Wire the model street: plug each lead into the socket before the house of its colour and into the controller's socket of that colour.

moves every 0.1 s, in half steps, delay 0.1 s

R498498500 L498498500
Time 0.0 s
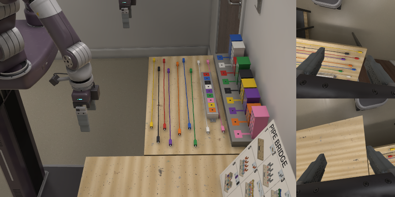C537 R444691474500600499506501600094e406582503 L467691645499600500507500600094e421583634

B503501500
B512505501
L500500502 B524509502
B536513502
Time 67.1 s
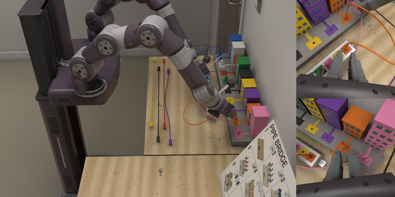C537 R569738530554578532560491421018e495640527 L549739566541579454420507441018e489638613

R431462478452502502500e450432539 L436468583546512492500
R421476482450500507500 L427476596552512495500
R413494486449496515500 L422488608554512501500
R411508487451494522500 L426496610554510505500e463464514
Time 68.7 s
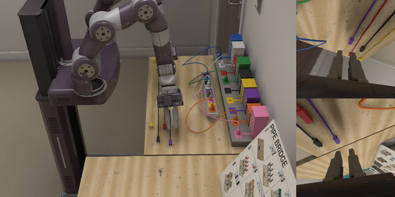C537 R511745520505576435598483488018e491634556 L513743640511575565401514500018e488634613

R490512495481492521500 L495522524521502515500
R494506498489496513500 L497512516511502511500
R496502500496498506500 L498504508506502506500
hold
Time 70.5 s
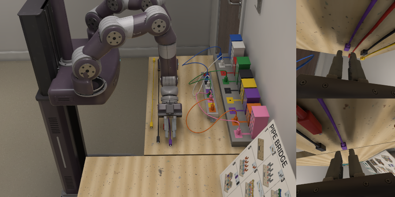C537 R509755517497564423600500496018e500650561 L513755647505564577400500506018e497651609

R498512500 L498512502
R498504500
L498500500
hold
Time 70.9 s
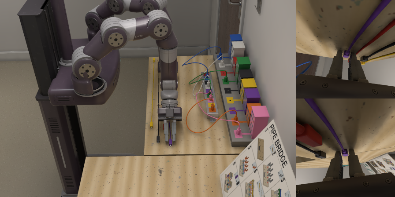C537 R509759516497564423600500496018e501653561 L513759647505564576400500507018e498654609

R500498502500500500482 L498500502500500498482
L498498502
L498498500500500500500
R498498500
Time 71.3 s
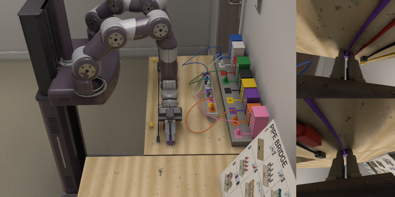C537 R509759516497564423600500496011e501653561 L513759647506564576400500507011e498654609

hold
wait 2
R500492504504500494500 L500488496497498490500
R502486508509502490500 L503476488493498478500
R507478510513504483500 L505464478488498465500
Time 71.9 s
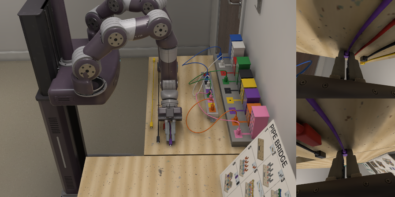C537 R509758517498565424600498496011e501652560 L513758647507565576400503507011e497653609

R517472513517506477500 L510458468482496459500
R527468517524508471500 L514450459478494457500
R537464520528510465500 L518446453474494457500
R547458520530510463500 L523442447470492456500
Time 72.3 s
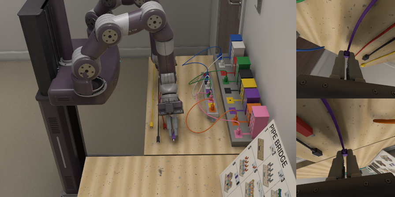C537 R513753520507574433598482491011e495642558 L515749640525570568405532501011e489642608

R555454523532508464500 L525440443468490456500
R563452527534508462500 L529440441466488458500
R569452530536508462500 L535442440464486462500
R574452532536506464500 L539444438462484466500
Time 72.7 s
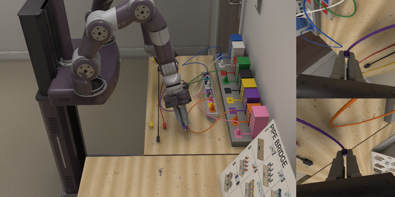C537 R526744524526583451588459477011e486630552 L521737627544573553421559484011e477629611

R580452536536504466500 L541446438460482468500
R582454540538502470500 L543450440457480470500
R582454542539500472500 L547456442457478474500
R582460544539500476500 L549462446457476478500
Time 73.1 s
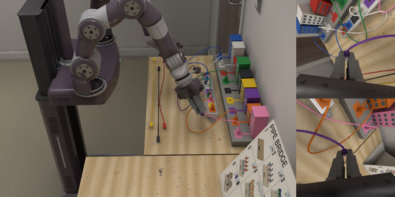C537 R543734532545585472575447461011e480626549 L530725614555574537441567454011e470623614

R580466544539498482500 L549470448457476478500
R576474546541496486500 L548480454457474480500
R572484548543494490500 L548492458457474484500
R566496545542494496500 L546508464455474486500
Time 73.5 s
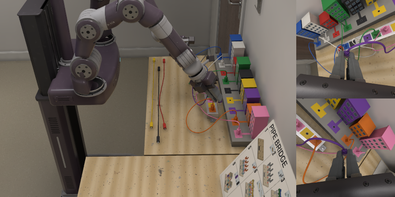C537 R560727541558582498568451445011e480628546 L541719602561575524463554425011e471622615

R558508543542492502500e555534479 L540524468455472488500
R546526538544494508500e563542475 L533546474456470490500
R536542534543494514500 L525564479456470492500
R521556523539494518500 L515578487460474494500
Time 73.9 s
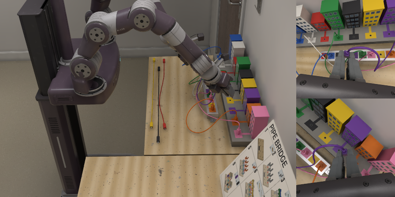C537 R573729550556579526571471435011e491636541 L551724594564576513486528405011e476629614

R507560514533496518500 L504580492466478496500
R500548508523500513500 L496566498476486497500
R496532504514500509500e516528491 L492544502486492499500e500544506
R496516502 L494520504492496500500e498524506
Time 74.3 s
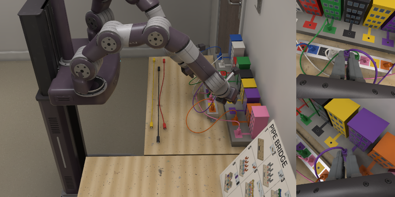C537 R576741553545576546574497433011e500649536 L553740592565576505504503400011e480641613

R498506502502500500500 L496506502
hold
R498498502
hold
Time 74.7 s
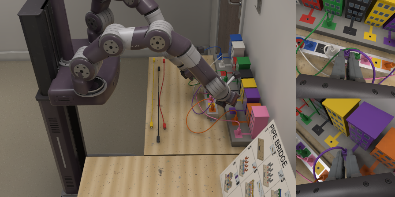C537 R576744553544576549574500433011e502651535 L553743592565576503505500400011e479644614

hold
L496498504
R498496502
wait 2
R498498502
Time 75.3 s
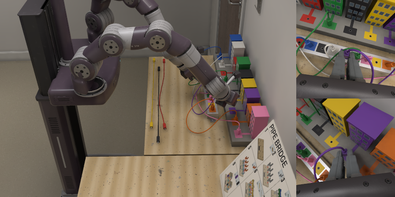C537 R576743554544576549574500433011e502651535 L552743592565576503505500400011e479644614

hold
R498502502 L502502502
R498508500 L508508502
R500512500 L512512503
R500516500498500500500 L510516501500500500500
R498516500 L504516502
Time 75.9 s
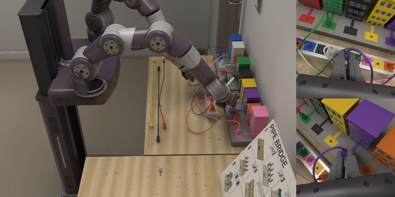C537 R576745553544576549575500433011e502652535 L554745592565576503505500400011e481646613

R498512500 L502512502
R498510500 L500510502
R498510500 L498510502
R498512502 L498512502
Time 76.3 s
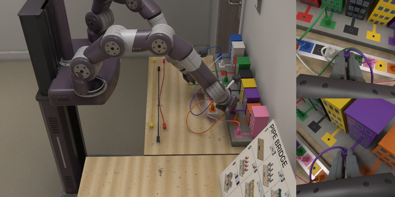C537 R576749553544576548575499433011e503655535 L555748592564576504505500400011e482649613

R498516502500500498500 L498516502
R500522502 L498522502
R500528502 L500528502
R500530502 L500530502
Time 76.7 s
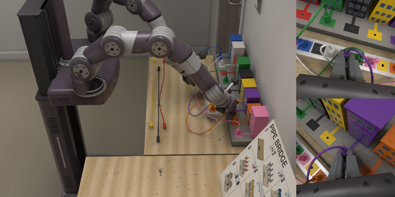C537 R576751553545575549575498434011e504657535 L555751592566575504506500400011e483652612

R500524502
R500518502 L498516502
R500504502 L498504502
R498498502 L498498502
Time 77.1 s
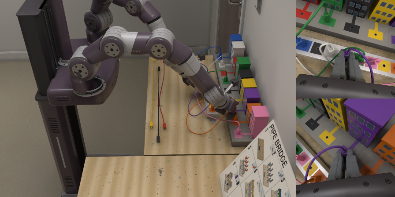C537 R576752553545574549575498434011e504658534 L555752592566575504506500400011e483653612

L496496502
R498500502 L498500502
R498506502 L498504502
R500508502 L498508502
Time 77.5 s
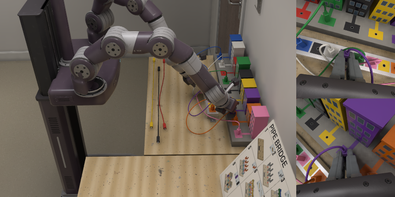C537 R576752553544576548575499433011e504657535 L555752592565576503505500400011e483652613

hold
hold
hold
R498504502 L498504502
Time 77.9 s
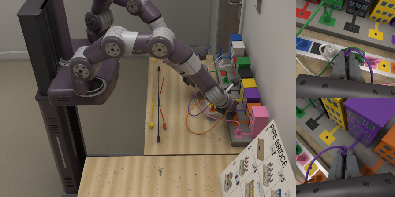C537 R576752553545575549575499434011e504658535 L555752592565575504506500400011e483653612

R498502502498500502510 L498500502500500504510
R498502502498500502507 L498500502500500502507
hold
R498494502
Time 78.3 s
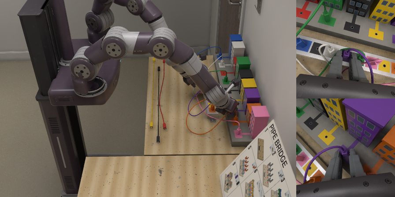C537 R576753553544576548575499433021e504658535 L555752592565576504506500400018e483652613

R496494502 L496496502
R494488498 L492490502
R490478491 L486478501
R485460485 L478460501
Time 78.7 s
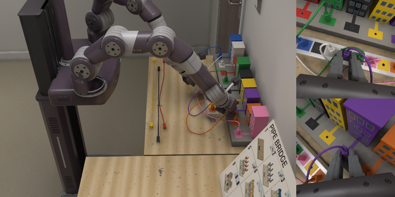C537 R576751553544576548575499433018e504656535 L554750592565576503505500400018e482651613

R481448483 L472448499502502500500
R483456485494502496500 L474452501510508501500
R485472489486506493500 L476464505518516501500
R483478489480508493500 L476468509526524501500
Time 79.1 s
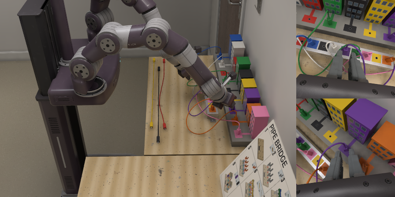C537 R572742549546576545574495432018e499648534 L549741592565576504501505400018e478643614

R473476489476508495500 L471468513534528502500
R460474490470508496500 L467470522538530504500
R448474493468506498500 L462474532542532506500
R440476495466504500500 L460482544544530506500
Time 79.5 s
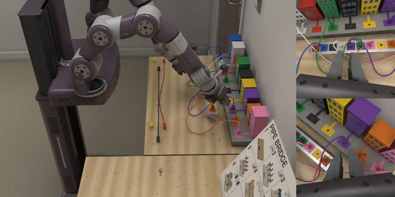C537 R566737546551582527569479431018e492638538 L543734596565576509479530407018e474635614

R432480495464502504500 L459490552544530508500
R426484498464498508500 L459496560545528512500
R422488500463496512500 L460500568545524514500
R420492500463494514500 L458508576545522518500
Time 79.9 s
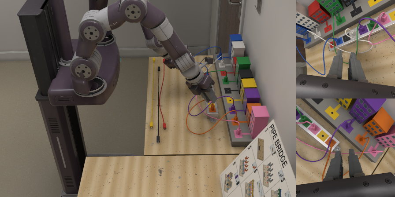C537 R551732545548587504570464438018e482627545 L534732607563575520457555429018e471629616

R418498500463492516500 L458512584547520520500
R416502500461490520500 L455516590547518524500
R414506498461488524500 L455518592545516528500
R416510498461488526500 L457518594543514530500
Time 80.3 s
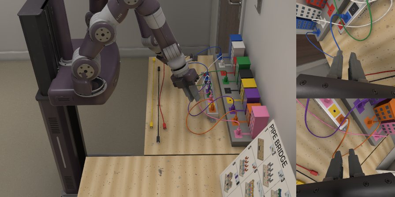C537 R534731545537591482579458454018e479618552 L525735626555575537437566458018e472627618

R422512498463486526500 L457520594542510532500
R428516496463484528500 L459522592540508538500
R434522497463484528500 L461522588536506540500
R442526497462484530500 L464524582534506542500
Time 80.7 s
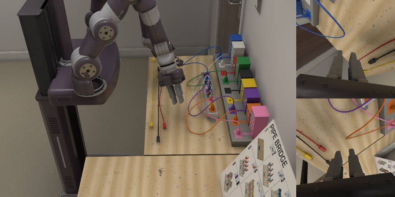C537 R518733545523589459590465475018e478618560 L517739645539574555419556483018e478629620

R448528495462486530500 L466524578532504546500
R456534494462488530500 L470524573528504547500
R464538494464490530500 L475522565524506547500
R474540495467492528500 L479522551520506543500
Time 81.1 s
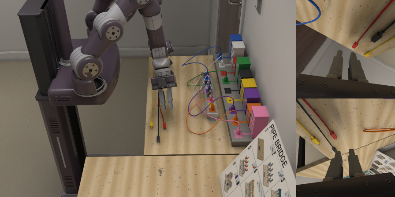C537 R508740544508577437598483492018e485627572 L510745662518570569404527497018e489635624

R484536495473496525500 L486518535516506537500
R490528495481498517500 L491512524511504527500
R492518496489498511500 L493506512507502516500
R494508498496500506500 L496502506504502508500
